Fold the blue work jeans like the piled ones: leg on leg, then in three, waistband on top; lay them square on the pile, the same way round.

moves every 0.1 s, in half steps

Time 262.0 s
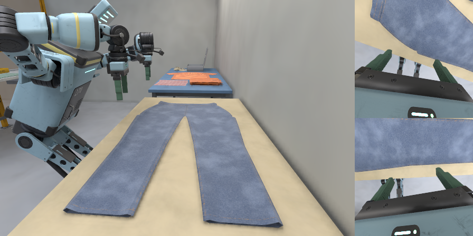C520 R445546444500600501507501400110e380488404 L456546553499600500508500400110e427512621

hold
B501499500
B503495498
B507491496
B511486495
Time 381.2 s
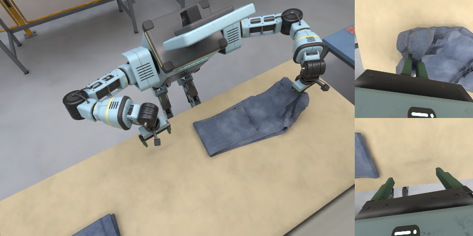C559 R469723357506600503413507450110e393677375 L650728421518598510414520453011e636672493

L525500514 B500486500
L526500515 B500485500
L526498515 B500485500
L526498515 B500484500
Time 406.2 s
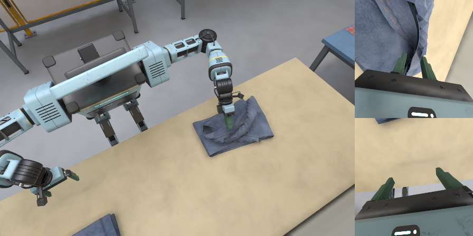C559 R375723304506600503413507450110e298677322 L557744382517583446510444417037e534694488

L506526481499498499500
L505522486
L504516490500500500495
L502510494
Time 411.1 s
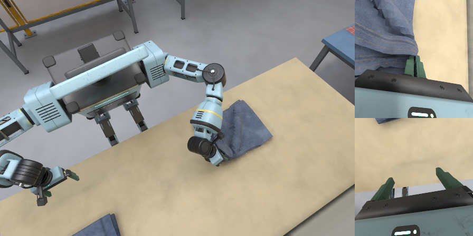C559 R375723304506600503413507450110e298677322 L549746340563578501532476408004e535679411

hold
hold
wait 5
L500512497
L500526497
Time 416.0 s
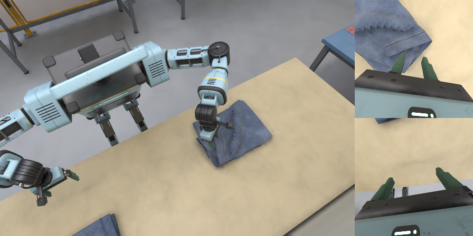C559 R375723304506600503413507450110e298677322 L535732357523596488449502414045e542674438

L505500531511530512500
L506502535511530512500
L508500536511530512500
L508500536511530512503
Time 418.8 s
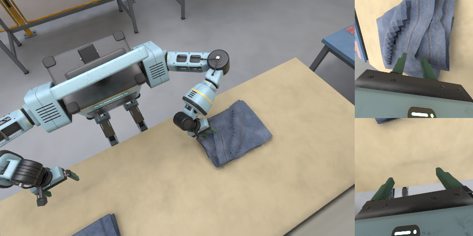C559 R375723304506600503413507450110e298677322 L535748376566575509426567490038e541677430

L506526500502502494500
L507528501501502493500
L510522501500504494500
L511516502501504496500
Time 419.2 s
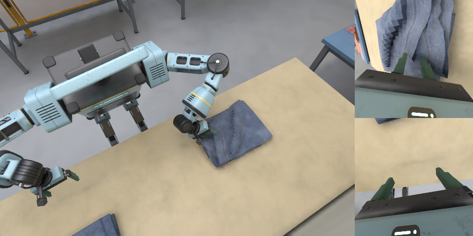C559 R375723304506600503413507450110e298677322 L537753376570571507429570493035e541679427

L514508502
L517504502
L523502504
L526500504
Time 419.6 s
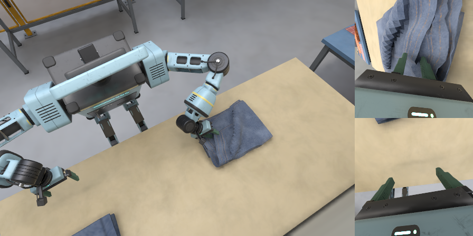C559 R375723304506600503413507450110e298677322 L540754377570571508430571493035e542680429

L527500503e506504521
L527500503499500499500e506508521
L521500503
L513500501
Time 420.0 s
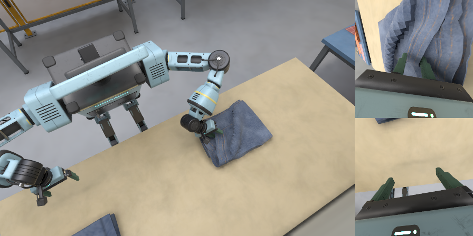C559 R375723304506600503413507450110e298677322 L546754377570571507430571493035e543680433

L507500501
hold
hold
L501502499500500500493
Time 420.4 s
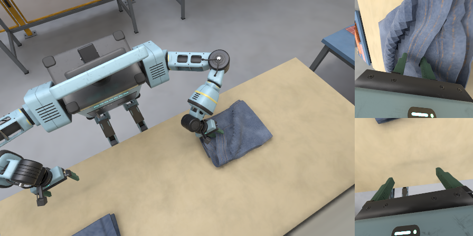C559 R375723304506600503413507450110e298677322 L546754377571571507430571493034e543680434

hold
hold
L500500500
L499500499500500500493
hold
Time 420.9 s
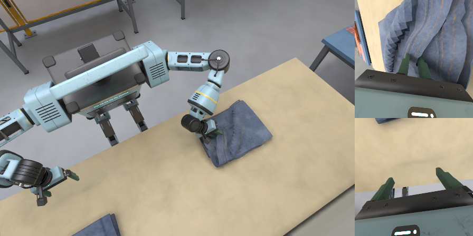C559 R375723304506600503413507450110e298677322 L546754377570571507430571493021e543680433

L499502499500500500490
L497502500500500500490
L497502500500500500496
L497502500
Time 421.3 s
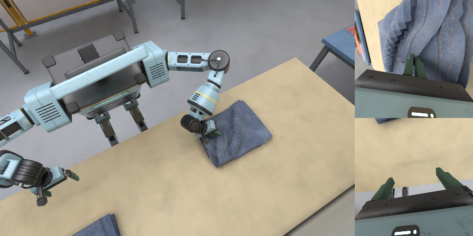C559 R375723304506600503413507450110e298677322 L546755377570571507430571493005e543680433

L499502501500500500503
hold
hold
L500500500500500500495
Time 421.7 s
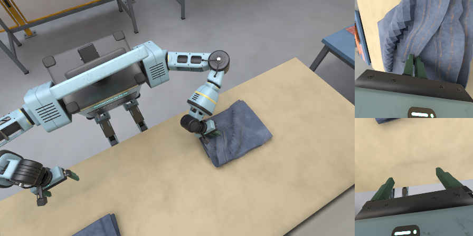C559 R375723304506600503413507450110e298677322 L546755377570571507430571493006e543681433

hold
L499502499
hold
L500500500
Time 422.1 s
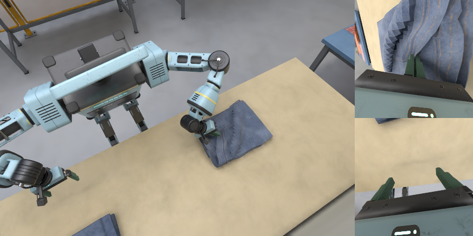C559 R375723304506600503413507450110e298677322 L545755377570571507430571493002e542681432

hold
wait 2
L496496499500498500500
L490492499500496500500
L486490498500494500500
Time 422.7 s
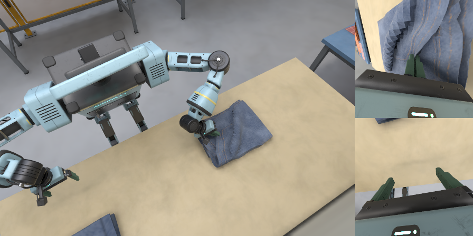C559 R375723304506600503413507450110e298677322 L544754377570571508430571492002e542680432

L486490498500492500500
L484488497500492503500
L481488497500492503500
L479488497499490501500
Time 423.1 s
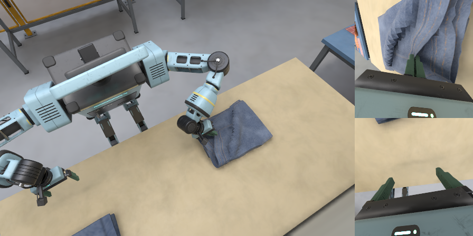C559 R375723304506600503413507450110e298677322 L540751377569572513430570487002e541679429

L477490496499490501500
L477492496500490503500
L476494494500490503500
L474498493500490503500e490486472
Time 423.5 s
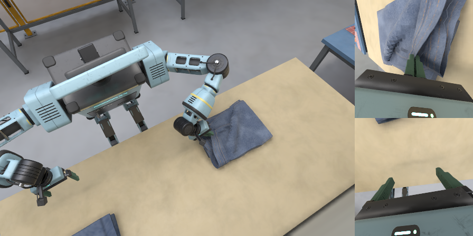C559 R375723304506600503413507450110e298677322 L535750376566573518430569482002e540678424

L474500493500490503500e488484471
L474500493499488504500e491496476
L474502493498488506500e493500481
L474502493498490506500e493504481
